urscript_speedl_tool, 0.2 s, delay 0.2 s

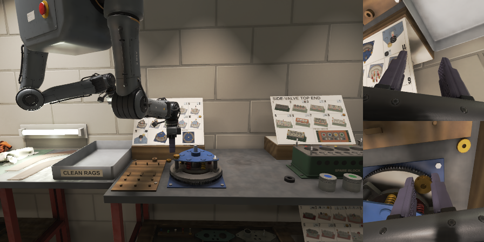R -53 319 974, 0 100 1, -2 -1 100, 27. L -356 160 1141, 22 95 24, -75 0 66, 52. Base. Camera 419, 0 18 98, 100 2 0

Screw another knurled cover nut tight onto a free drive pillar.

speedl(in_tool([-0.188, 0.013, -0.107, 0.00, 0.01, -0.27]), a=5) # right
rq_move(255) # right
speedl(in_tool([0.000, 0.000, 0.000, 0.00, 0.00, 0.00]), a=5) # left
rq_move(113) # left
set_base([0.000, 0.000, 0.00])
